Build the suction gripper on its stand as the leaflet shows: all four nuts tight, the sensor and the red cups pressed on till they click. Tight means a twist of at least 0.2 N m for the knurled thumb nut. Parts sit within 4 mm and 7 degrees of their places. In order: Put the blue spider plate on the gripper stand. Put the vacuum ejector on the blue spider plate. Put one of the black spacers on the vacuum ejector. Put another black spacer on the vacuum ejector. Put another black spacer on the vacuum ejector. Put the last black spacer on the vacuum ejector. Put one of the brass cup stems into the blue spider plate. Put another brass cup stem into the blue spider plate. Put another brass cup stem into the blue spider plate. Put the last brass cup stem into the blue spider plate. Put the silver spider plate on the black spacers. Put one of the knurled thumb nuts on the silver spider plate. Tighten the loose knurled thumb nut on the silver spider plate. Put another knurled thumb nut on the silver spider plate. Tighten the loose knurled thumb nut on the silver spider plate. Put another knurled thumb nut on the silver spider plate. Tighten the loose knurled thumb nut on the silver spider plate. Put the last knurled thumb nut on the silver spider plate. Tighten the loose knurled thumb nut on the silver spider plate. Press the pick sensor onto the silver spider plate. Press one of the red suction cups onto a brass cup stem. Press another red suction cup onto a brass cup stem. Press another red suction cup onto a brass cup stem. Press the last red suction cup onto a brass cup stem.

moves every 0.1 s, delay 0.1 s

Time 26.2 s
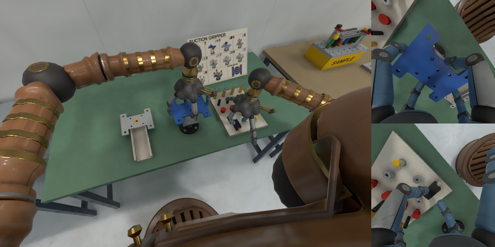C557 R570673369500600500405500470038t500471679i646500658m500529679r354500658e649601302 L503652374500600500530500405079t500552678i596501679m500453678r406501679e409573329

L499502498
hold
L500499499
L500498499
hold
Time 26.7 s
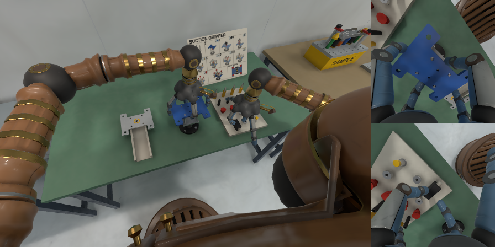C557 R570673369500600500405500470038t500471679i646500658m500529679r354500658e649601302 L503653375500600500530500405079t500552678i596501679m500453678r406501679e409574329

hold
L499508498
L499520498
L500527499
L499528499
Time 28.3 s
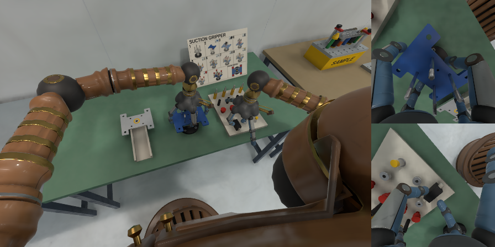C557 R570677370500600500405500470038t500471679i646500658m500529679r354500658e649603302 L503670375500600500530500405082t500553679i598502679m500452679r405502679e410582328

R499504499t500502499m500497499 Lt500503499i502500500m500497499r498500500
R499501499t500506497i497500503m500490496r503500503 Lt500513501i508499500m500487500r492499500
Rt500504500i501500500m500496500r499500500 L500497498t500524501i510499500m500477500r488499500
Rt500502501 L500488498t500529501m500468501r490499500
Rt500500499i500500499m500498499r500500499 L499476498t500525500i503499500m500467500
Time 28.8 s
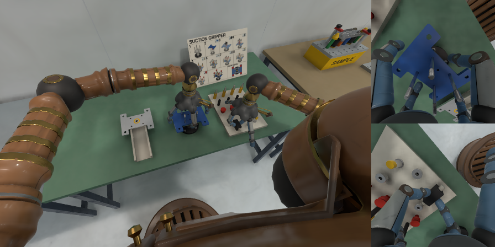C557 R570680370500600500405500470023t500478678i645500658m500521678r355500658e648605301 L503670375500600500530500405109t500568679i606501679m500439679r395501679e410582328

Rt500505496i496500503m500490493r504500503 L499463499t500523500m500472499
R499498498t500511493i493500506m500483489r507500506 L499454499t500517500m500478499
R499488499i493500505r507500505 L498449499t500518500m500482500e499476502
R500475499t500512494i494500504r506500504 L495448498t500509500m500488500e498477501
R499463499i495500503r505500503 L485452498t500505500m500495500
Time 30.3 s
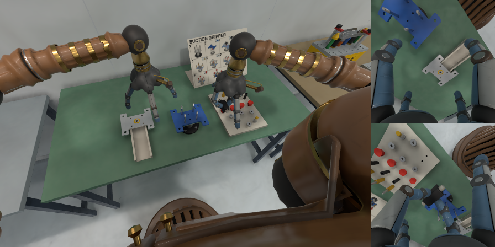C557 R542641372501600500405501470020t500479677i629500671m500519676r371500671e638580333 L457638373501600500530500405196t500610679i610500679m500390679r390500679e372565311

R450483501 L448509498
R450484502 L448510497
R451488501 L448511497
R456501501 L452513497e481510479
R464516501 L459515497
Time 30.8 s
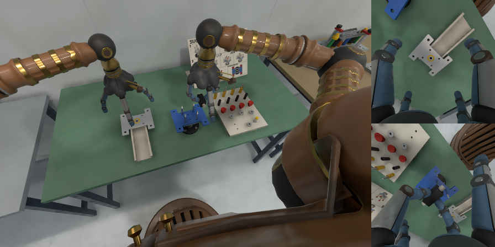C557 R515633373501600500405501470020t500479677i629500671m500519676r371500671e616576355 L429644373501600500530500405196t500610679i610500679m500390679r390500679e356568297

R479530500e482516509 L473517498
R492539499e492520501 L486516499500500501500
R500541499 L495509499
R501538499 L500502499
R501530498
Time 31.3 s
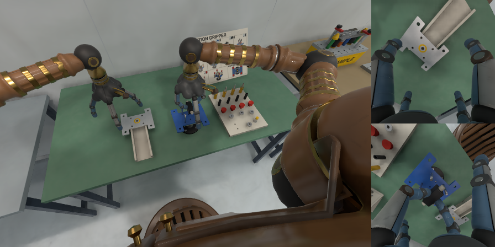C557 R504649374501600500405501470020t500479677i630500671m500519676r371500671e607584359 L416652372500600500530500405196t500610679i610500679m500390679r390500679e351572290

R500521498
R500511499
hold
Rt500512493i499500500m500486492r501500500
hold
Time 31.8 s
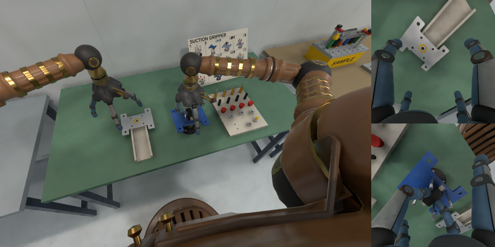C557 R504660374500600500405500470020t500479677i630500671m500519676r371500671e607591358 L416652372500600500530500405196t500610679i610500679m500390679r390500679e351572290

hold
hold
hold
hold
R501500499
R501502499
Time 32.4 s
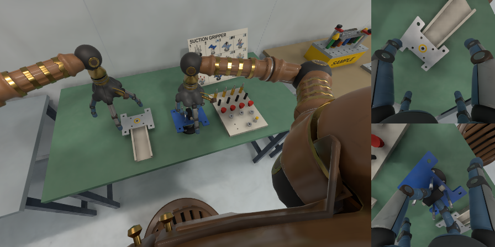C557 R504660374500600500405500470020t500479677i622500675m500519677r378500675e607591358 L416652372500600500530500405196t500610679i610500679m500390679r390500679e351572290

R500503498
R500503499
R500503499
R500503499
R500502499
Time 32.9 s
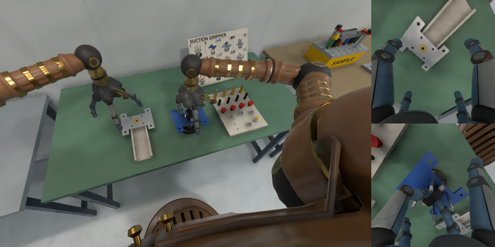C557 R505662374500600500405500470020t500479677i622500675m500519677r378500675e608592357 L416652372500600500530500405196t500610679i610500679m500390679r390500679e351572290

hold
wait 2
Rt500506497i503500498m500492496r497500498
Rt500501500i501500500m500499500r499500500
Rt500499500m500501500
Rt500498500m500501500
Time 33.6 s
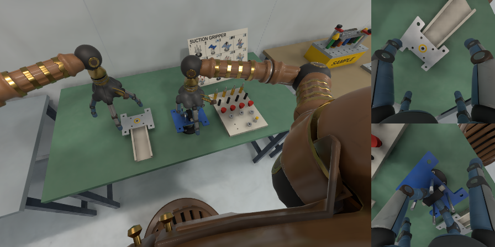C557 R505663374500600500405500470022t500479677i621500676m500520677r379500676e608592357 L416652372500600500530500405196t500610679i610500679m500390679r390500679e351572290

Rt500498499m500501499
Rt500497500m500503500
Ri504500498m500504500r496500498
Rm500503500
Rt500498501i511500492m500503501r489500492
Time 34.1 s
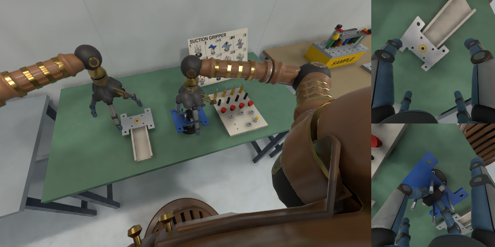C557 R505663374500600500405500470029t500475677i624500674m500524677r376500674e608592357 L416652372500600500530500405196t500610679i610500679m500390679r390500679e351572290

Rt500497501i512500491m500503501r488500491
R499494499i517500487r483500487
R499484499i515500488m500502501r485500488e499490504
R500473499i511500492r489500492e499484505
R500466498i504500496r495500496e497481506
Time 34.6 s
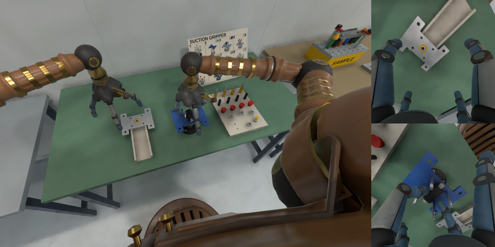C557 R505658374500600500405500470036t500472678i638500665m500528678r362500665e608590357 L416652372500600500530500405196t500610679i610500679m500390679r390500679e351572290

R500467498i505500496r495500496
R500474499i505500495r495500496
R500484499
R500493499
hold
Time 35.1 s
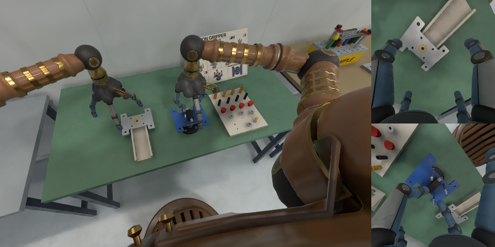C557 R505645374500600500405500470037t500472678i645500658m500528679r355500658e608582359 L416652372500600500530500405196t500610679i610500679m500390679r390500679e351572290

hold
Ri501500500
Rt500495502i499500501m500505501r501500501
Rt500476507i490500508m500524506r510500507
Rt500452507i477500516m500552507r523500515
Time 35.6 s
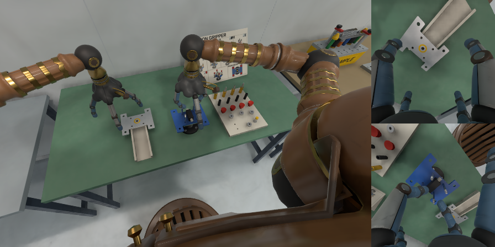C557 R505645374500600500405500470043t500468680i645500658m500531679r355500658e608582359 L416652372500600500530500405196t500610679i610500679m500390679r390500679e351572290

Rt500443503i470500518m500567501r530500518
Rt500446494i474500514m500557494r525500513
Rt500466492
Rt500482494m500514495
hold
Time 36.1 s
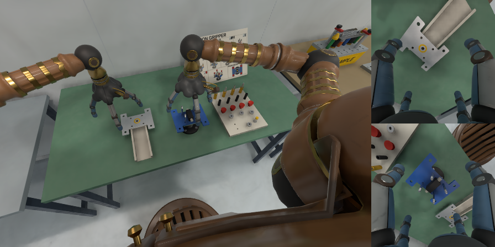C557 R505645374500600500405500470194t500393680i611500679m500607680r389500678e608582359 L416652372500600500530500405196t500610679i610500679m500390679r390500679e351572290

Ri499500500
Rt500501500
Rt500501500
R504498502500499500500t500508500i494500500m500495500r506500500
R511495507t500513500i489500500m500489500r512500500
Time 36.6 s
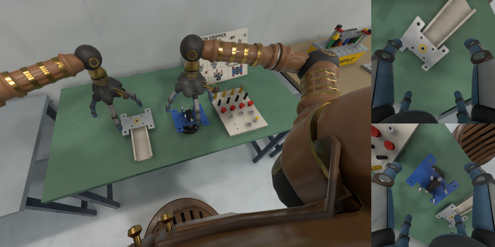C557 R505645374500600500405500470195t500391679i609500679m500609679r390500679e608582359 L416652372500600500530500405196t500610679i610500679m500390679r390500679e351572290

R517495512500496500500i489500500m500489500r512500500
R521497515500489500500t500508500i489500500m500489500r511500500
R522500516500485500500t500505500i489500500m500489500r511500500
R522501516500486500500t500504500i489500500m500489500r511500500e513494492
R522502515500488499500t500505500i489500500m500489500r511500500
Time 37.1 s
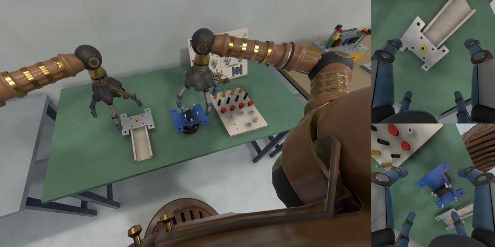C557 R515644382500600500411499453164t500407679i591500679m500591679r409500679e615581355 L416652372500600500530500405196t500610679i610500679m500390679r390500679e351572290

R522502516501489499500t500507500i489500500m500489500r511500500
R522502516501490500500t500508500i489500500m500489500r512500500
R522502516500490500500t500509500i489500500m500489500r512500500
R522502516500489500500t500509500i489500500m500489500r512500500
R522502516501489500500t500509500i489500500m500488500r512500500
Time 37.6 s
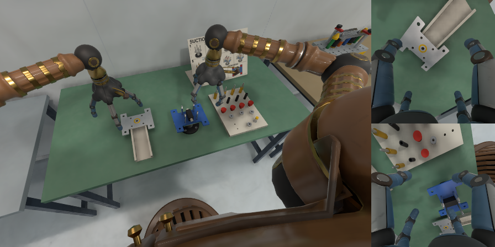C557 R527645392500600499424499435136t500418679i574500679m500574679r427500679e622579350 L416652372500600500530500405196t500610679i610500679m500390679r390500679e351572290

R522502516501490500500t500509500i488500500m500488500r512500500e509496493
R522502516501490499500t500509500i488500500m500488500r512500500
R522502515501489499500t500511500i488500500m500488500r512500500
R521503515500489500500t500512500i487500500m500487500r512500500
R521506515500489500500t500512500i487500500m500487500r513500500
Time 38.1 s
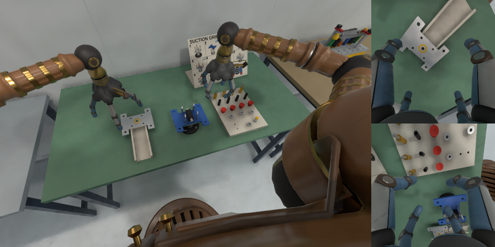C557 R540647401500600500439500421102t500434679i556500679m500556679r445500679e628578345 L416652372500600500530500405196t500610679i610500679m500390679r390500679e351572290

R520509515501487500500t500512500i487500500m500487500r513500500
R517513513501489500500t500512500i487500500m500487500r513500500
R514518510501494499500t500512500i487500500m500487500r513500500e500506499
R509521506t500512500i486500500m500487500r513500500e499506500
R505520503t500512500i486500499m500486499r513500499
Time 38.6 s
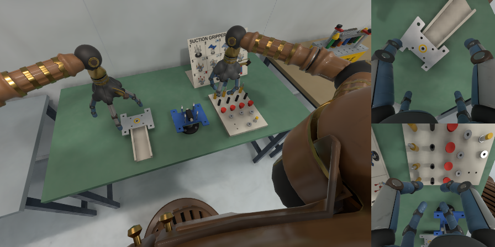C557 R550655409500600500454500411063t500454679i536500680m500536680r465500679e630580342 L416652372500600500530500405196t500610679i610500679m500390679r390500679e351572290

R502514500t500512500i493500499m500493499r507500499
R501506499t500512500i494500499m500494499r506500499
R500504498t500512500r503500500
R499509498t500502499i493500498m500493498r506500498
R499515499t500502500i499500500m500498500r501500500
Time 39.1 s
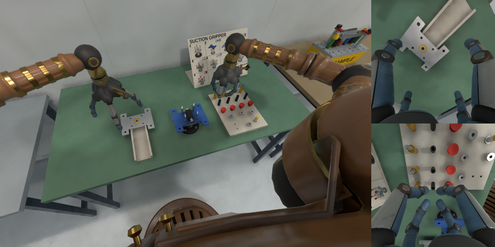C557 R551662410500600500454500411032t500473679i525500679m500525679r476500679e630583342 L416652372500600500530500405196t500610679i610500679m500390679r390500679e351572290

R499519499t500502500i499500500m500499500r501500500
R499518499t500509497i493500496m500493496r507500496
R499514498t500502500i501500501m500501501r499500501
R500508498t500502499i497500499m500497499r503500499
R500503498t500504498i493500497m500493497r507500497
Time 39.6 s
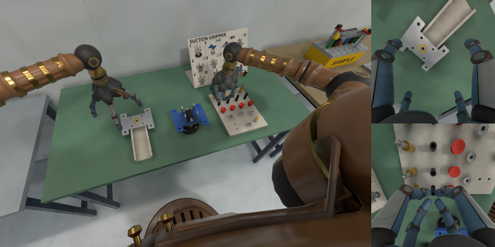C557 R550671409500600500454500411024t500477678i520500677m500520677r480500677e629589341 L416652372500600500530500405196t500610679i610500679m500390679r390500679e351572290

Rt500499501i503500501m500503501r497500501
hold
hold
R500506500
R500512500t500502500i499500501m500499501r501500501
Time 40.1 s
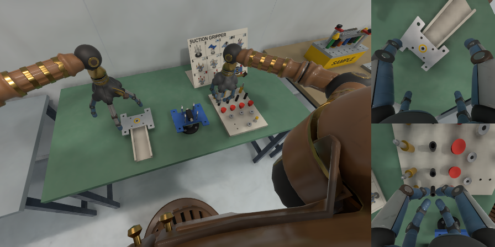C557 R551672410500600500454500411027t500476679i523500678m500523678r477500678e629589341 L416652372500600500530500405196t500610679i610500679m500390679r390500679e351572290

R499510499t500505500i496500500m500496500r504500500
R499505499i495500500r505500500
Rt500505500i495500500m500495500r505500500
Rt500504500i496500500m500496500r504500500
Rt500506496i491500495m500491495r509500495
